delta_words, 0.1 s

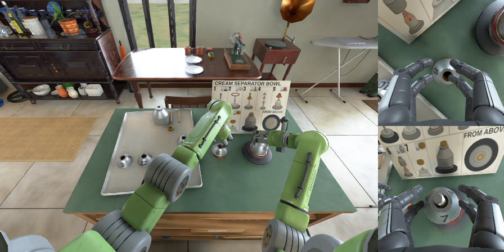R 354 569 481, -15 70 70, 98 17 4, 70, tips 19 -43 147, 18 42 147, -18 44 147, -18 -44 147. L 157 620 499, 18 96 21, 76 0 -65, 32, tips 18 24 146, 18 -24 147, -18 -23 146, -18 24 146. Base. Camera 693, 0 72 70, 100 0 0

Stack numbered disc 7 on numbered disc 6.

R left 1 down 3 close 1t500500500i500500500m500475496r500526496 L right 1 up 4 near 3 close 1t500499500i500500500m500500500r500500500 B500500500
